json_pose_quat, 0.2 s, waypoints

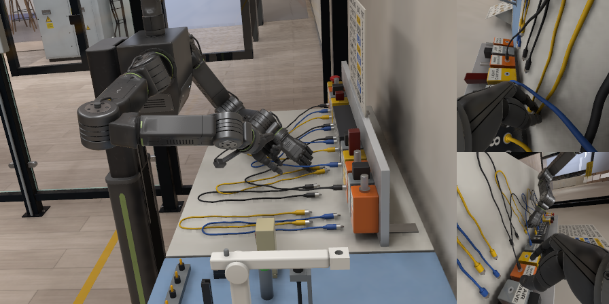R 418 -402 171, 64 2 -76, 0 100 3, 20, tips 13 17 105, 13 62 106, 5 37 62, -8 34 55, -18 32 50. L 495 -70 15, 59 25 -77, -42 91 -3, 0, tips 12 -32 105, 17 -45 106, 5 -37 58, -8 -34 52, -18 -33 47. Base. Camera 475 -1630 721, -13 92 -38, 99 10 -10
{"right": {"position": [0.418, -0.402, 0.171], "rotation": [0.343, 0.007, 0.939, 0.014], "gripper": 0.020, "thumb": [0.013, 0.017, 0.105], "index": [0.013, 0.062, 0.106], "middle": [0.005, 0.037, 0.062], "ring": [-0.008, 0.034, 0.055], "little": [-0.018, 0.032, 0.050]}, "left": {"position": [0.495, -0.070, 0.015], "rotation": [0.337, -0.207, 0.917, 0.058], "gripper": 0.000, "thumb": [0.012, -0.032, 0.105], "index": [0.017, -0.045, 0.106], "middle": [0.005, -0.037, 0.058], "ring": [-0.008, -0.034, 0.052], "little": [-0.018, -0.033, 0.047]}, "base": [0.000, 0.000, 0.000]}

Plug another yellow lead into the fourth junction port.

{"right": {"position": [0.419, -0.403, 0.171], "rotation": [0.341, 0.005, 0.940, 0.016], "thumb": [0.012, 0.016, 0.104]}, "left": {"position": [0.485, -0.098, 0.061], "rotation": [0.338, -0.210, 0.915, 0.060], "thumb": [0.014, -0.044, 0.101], "index": [0.016, -0.033, 0.101], "middle": [0.005, -0.037, 0.054], "ring": [-0.008, -0.034, 0.050], "little": [-0.018, -0.034, 0.044]}, "base": [0.000, 0.001, 0.000]}
